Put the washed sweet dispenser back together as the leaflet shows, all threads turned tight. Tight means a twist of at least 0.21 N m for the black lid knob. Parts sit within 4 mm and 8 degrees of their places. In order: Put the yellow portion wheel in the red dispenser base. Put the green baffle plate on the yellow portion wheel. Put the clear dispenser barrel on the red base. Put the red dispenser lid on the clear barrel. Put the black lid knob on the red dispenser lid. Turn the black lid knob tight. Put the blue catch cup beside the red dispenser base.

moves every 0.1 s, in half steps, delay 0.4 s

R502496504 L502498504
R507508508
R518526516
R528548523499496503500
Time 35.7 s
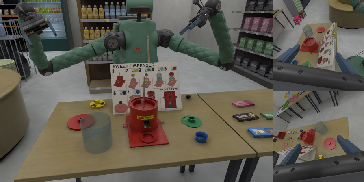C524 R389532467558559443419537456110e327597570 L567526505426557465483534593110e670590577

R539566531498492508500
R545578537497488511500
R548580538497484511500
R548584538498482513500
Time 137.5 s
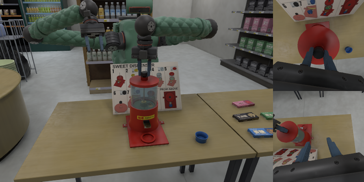C524 R453543456519582446406500466050e336532543 L510569444500600500599500489031e606524528

L500498504498462501500
hold
L501496502500498500500
hold
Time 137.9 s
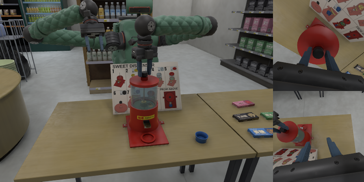C524 R453543456519582446406500466050e336532543 L510569444501600501581499558041e605520528

hold
L502496504500500500471
hold
hold
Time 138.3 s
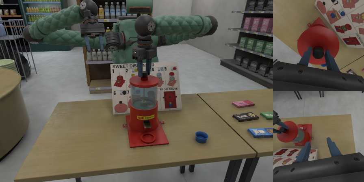C524 R453543456519582446406500466050e336532543 L510569444500600500574500567041e605520529

hold
hold
hold
L502496504500512500500
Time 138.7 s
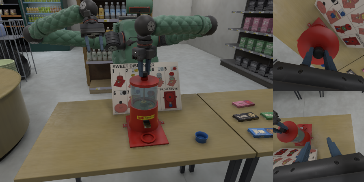C524 R453543456519582446406500466050e336532543 L510569444500600500574499567031e605519529

L502496504500524500500
L502496504500528500500
L502496504500528500500
L502496504500528500500e485508494
L502496504500526500500
L502496504500516500500
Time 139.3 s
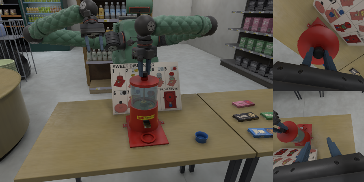C524 R453543456519582446406500466050e336532543 L510569444500600500580499560031e605520528

hold
hold
L502496504500512500500
L502496504500524500500
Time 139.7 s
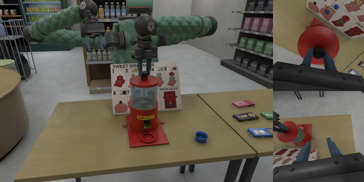C524 R453543456519582446406500466050e336532543 L510569444500600500591499541031e605520528

L502496504500528500500
L502496504500528500500
L502496504500528500500
L502496504500528500500
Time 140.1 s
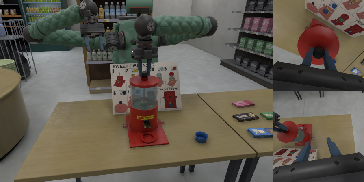C524 R453543456519582446406500466050e336532543 L510569444500600500594500535031e605521528

L502496504500500500500
hold
hold
hold
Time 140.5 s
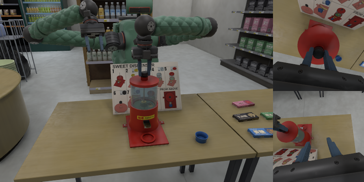C524 R453543456519582446406500466050e336532543 L510569444500600500599500515031e605522528

hold
L502496504500500500500
L502496504500510500500
L502496504500520500500
L502496504500522500500
L502496504500522500500
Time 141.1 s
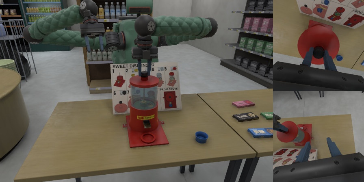C524 R453543456519582446406500466050e336532543 L510569444500600500599500517031e605522528

hold
L502496504500506500500
hold
hold
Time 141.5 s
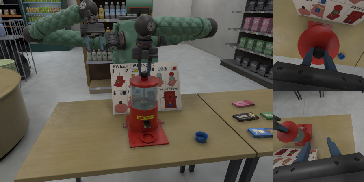C524 R453543456519582446406500466050e336532543 L510569444500600500600500505031e605523528

L502496504500502500513
hold
hold
hold
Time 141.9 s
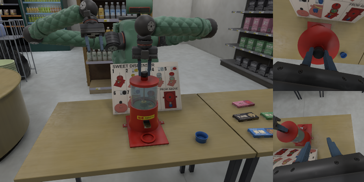C524 R453543456519582446406500466050e336532543 L510569444500600500600500501031e605523528

hold
hold
hold
hold
L502476504
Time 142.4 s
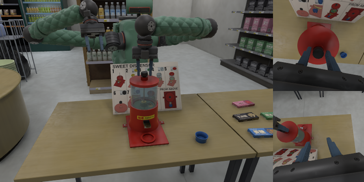C524 R453543456519582446406500466050e336532543 L510569444500600500600500500044e605523528

L503456505
L513448516
L529450528500496500500
L548450542504484500500
L558452553509474500500
L557464546511470499500e536484521
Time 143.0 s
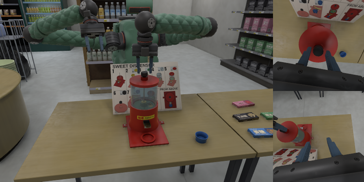C524 R453543456519582446406500466050e336532543 L510563445500600500600500500044e606520529

L552480533511468499500
L552500517512466501500
L557514505513464502500
L554524496513466502500
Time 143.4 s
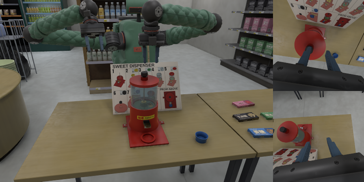C524 R453543456519582446406500466050e336532543 L519554453500600503599499511044e614516533

L552528490513466502500
L547532486511464503500
L542532484509464504500
L540534481509464504500
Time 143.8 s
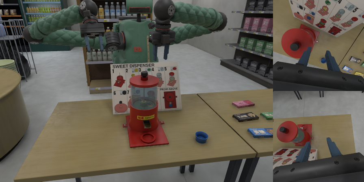C524 R452543456519582446406500466050e335532543 L530554457498599512593498536044e623516537

L539536479510466506500
L538538477510466506500e503534494
L538536477508464507500e507532496
L535536476508464507500e504534495
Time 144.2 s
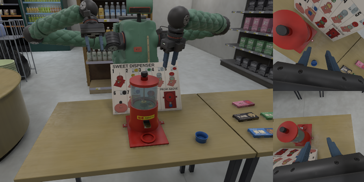C524 R453543456519582446406500466050e335532543 L542562452490598519578496562044e629523539

L535536476509464509500
L533538473507464510500
L533538473505466509500
L533538473505466509500
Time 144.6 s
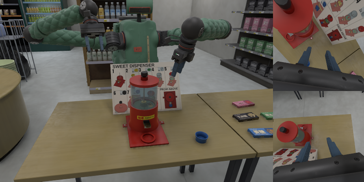C524 R453543456519582446406500466050e335532543 L550571447480595523559493580044e633529539

L530536472506464511500
L530536472504464512500
L532536471503464510500
L532538471503464510500
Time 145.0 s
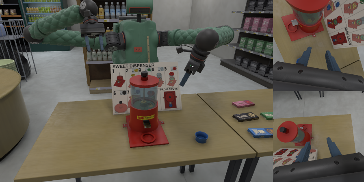C524 R453543456519582446406500466050e335532543 L557580440468592521536492593044e637536541

L531538469501464511486
L531536469501466511500
L533536469501464511500
L529538470499464512500e506534503
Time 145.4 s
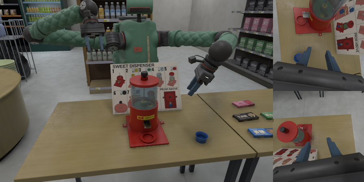C524 R453543456519582446406500466050e335532543 L563588435457589515514490599044e641542542

L529538470498464513500
L531538469498464513500
L530538468497464511500
L533548464497464511500
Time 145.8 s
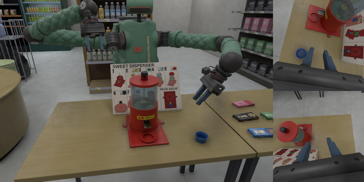C524 R453543456519582446406500466050e335533543 L570598426446584502484488598030e646550545

L534554461497468511500
L528560464498476508500
L520558469497484504500
L507546480498492501500
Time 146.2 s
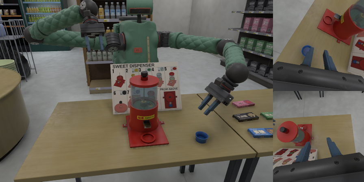C524 R453543456519582446406500466050e335533543 L577607419441579485459487590030e650558548

L499530489
L498514496
L498502501
hold
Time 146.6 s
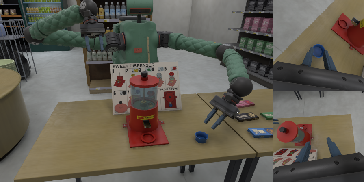C524 R453543456519582446406500466050e335533543 L582619411440576475447486583030e649565547

hold
hold
hold
hold
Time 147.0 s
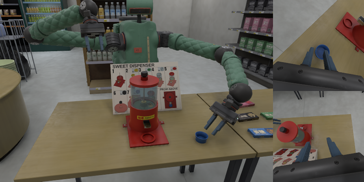C524 R453543456519582446406500466050e335533543 L582624409440576474446486583030e647567546

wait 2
Re503490494 L492508498
L485522492
L485532492
L491538496
L495528498
L499518503
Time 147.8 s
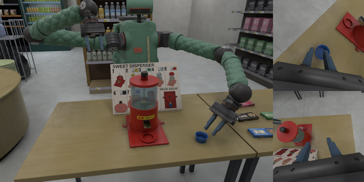C524 R453543456519582446406500466050e335532543 L580625409440576474446486583030e645568545

L502508504
L502500504
hold
L501496502498500501470
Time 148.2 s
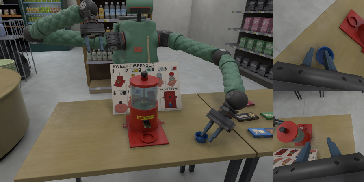C524 R453543456519582446406500466050e335532543 L578633407440576474446486583030e643572544

hold
hold
hold
hold
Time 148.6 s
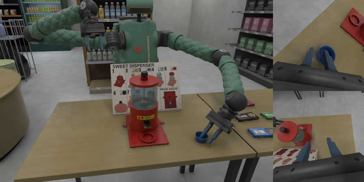C524 R453543456519582446406500466050e335532543 L578634407440576474446486583030e643572544

hold
hold
hold
L499478503
L496460502
